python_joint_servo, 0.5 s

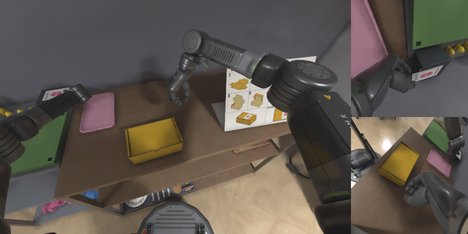R joints 91 13 -88 62 110 -84 -58, 512 -24 982, -1 -27 -96, -30 92 -26, 11, tips 15 34 124, 21 60 125, 4 60 125, -12 61 122, -27 63 109. L joints 66 47 -80 59 23 -60 -92, 636 566 896, 63 78 0, 0 0 100, 17, tips 15 -24 125, 15 -69 125, 6 -43 74, -10 -40 66, -21 -39 59. Torso joints 310. Base. Head 0 49. Camera 86 3 1395, 63 0 -77, 1 -100 0
right.servo_j([1.597, 0.229, -1.537, 1.079, 1.921, -1.467, -1.012])
right.gripper.move(0.011)
right.move_thumb(0.015, 0.034, 0.124)
right.move_index(0.021, 0.060, 0.125)
right.move_middle(0.004, 0.060, 0.125)
right.move_ring(-0.012, 0.061, 0.122)
right.move_little(-0.027, 0.063, 0.109)
left.servo_j([1.160, 0.812, -1.399, 1.031, 0.406, -1.040, -1.608])
left.gripper.move(0.017)
left.move_thumb(0.015, -0.024, 0.125)
left.move_index(0.015, -0.069, 0.125)
left.move_middle(0.006, -0.043, 0.074)
left.move_ring(-0.010, -0.040, 0.066)
left.move_little(-0.021, -0.039, 0.059)
torso.move(0.310)
base.move(0.000, 0.000, 0.000)
head.move(0.006, 0.854)

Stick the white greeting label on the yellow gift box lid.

right.servo_j([1.597, 0.230, -1.536, 1.081, 1.921, -1.467, -1.011])
right.gripper.move(0.012)
right.move_thumb(0.015, 0.033, 0.124)
right.move_index(0.021, 0.061, 0.125)
right.move_middle(0.004, 0.059, 0.124)
left.servo_j([1.182, 0.752, -1.387, 0.846, 0.444, -0.936, -1.696])
left.move_thumb(0.015, -0.024, 0.124)
left.move_middle(0.006, -0.043, 0.075)
left.move_little(-0.021, -0.038, 0.060)
head.move(0.004, 0.852)
